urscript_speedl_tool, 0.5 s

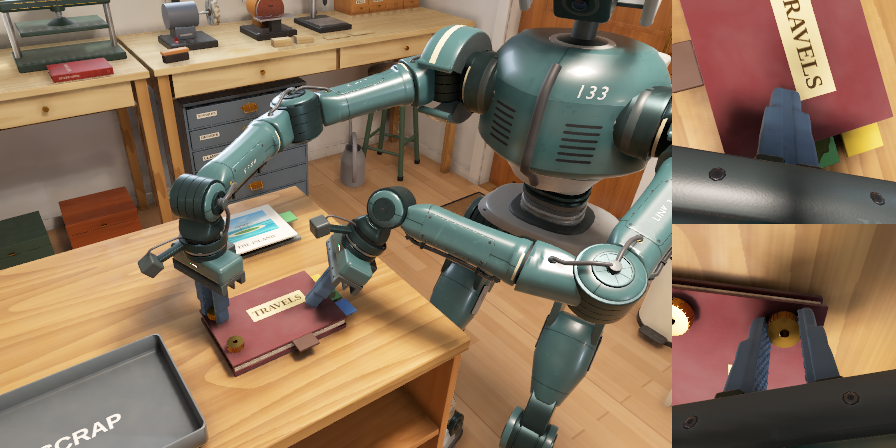R -189 577 623, -1 100 0, -80 0 60, 23. L -30 576 653, -57 82 -6, -9 0 100, 0. Base. Camera 617, 1 55 84, 100 -1 0

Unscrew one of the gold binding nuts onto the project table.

speedl(in_tool([0.000, -0.001, 0.000, 0.00, -0.01, 2.18]), a=5) # right
rq_move(178) # right
speedl(in_tool([0.000, 0.000, 0.000, 0.00, 0.00, 0.00]), a=5) # left
rq_move(255) # left
set_base([0.000, 0.000, 0.000])
